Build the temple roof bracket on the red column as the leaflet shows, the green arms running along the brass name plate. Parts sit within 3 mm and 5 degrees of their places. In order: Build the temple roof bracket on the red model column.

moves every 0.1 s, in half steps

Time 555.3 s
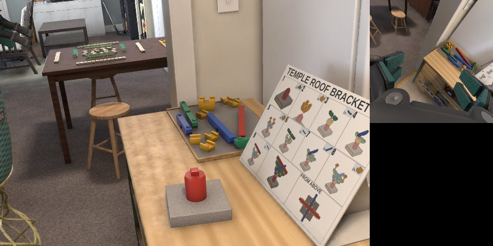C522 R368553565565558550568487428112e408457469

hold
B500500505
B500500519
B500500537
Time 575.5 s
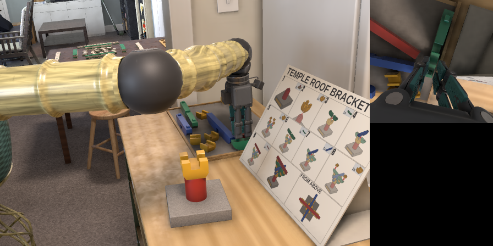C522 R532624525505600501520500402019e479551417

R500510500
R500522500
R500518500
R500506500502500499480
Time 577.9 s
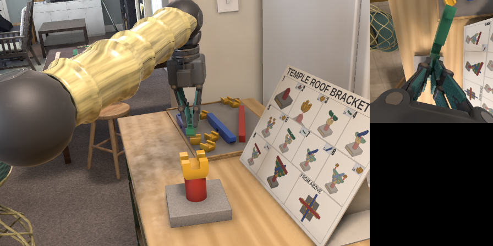C522 R496589469501600506600499491009e448543359

R507474386498452501500
R512482386498470501500
R509498399498484501500e442524447
R502514421
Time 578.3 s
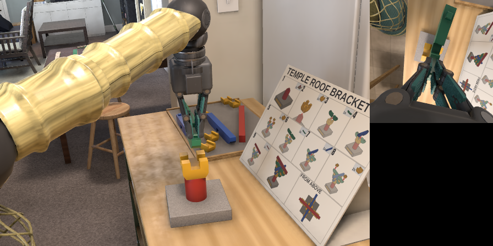C522 R497587447499600506599500512009e434547345

R498530455
R498532482
R499522498
hold
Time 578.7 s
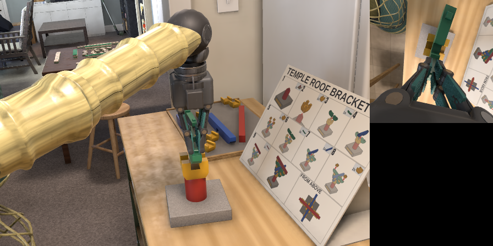C522 R497593442499600505599500512009e429549342

hold
hold
R498500501499500498500
R499500503498500494500
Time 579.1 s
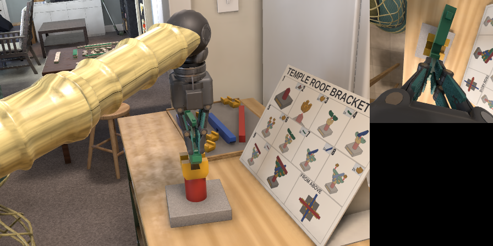C522 R497593442500600505599499512009e429549342

R498500504497500492500
R497500502497500492500
R498504501497500495500
R498508501498500497500
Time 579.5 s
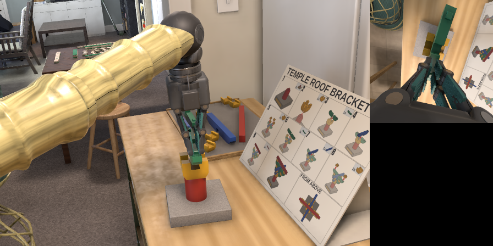C522 R497594443505600502599495512009e429549341

R499508503
R498508501
R498508501
R498508501
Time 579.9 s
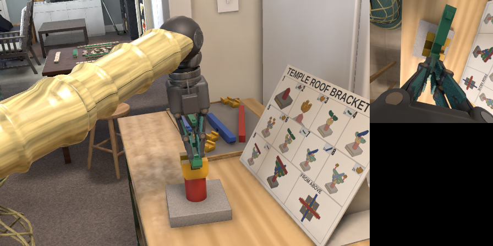C522 R497596443506600502599494512009e429550341

R499508503
R499510503
R500510500
R500508500
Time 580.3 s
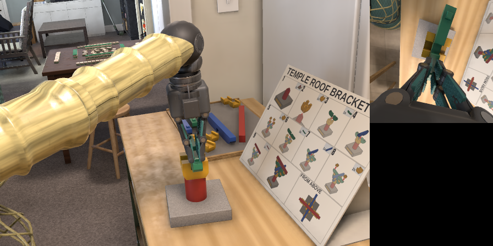C522 R497598443505600502599494512009e429550341

R498508501
R499508503
R500506500
R500502500
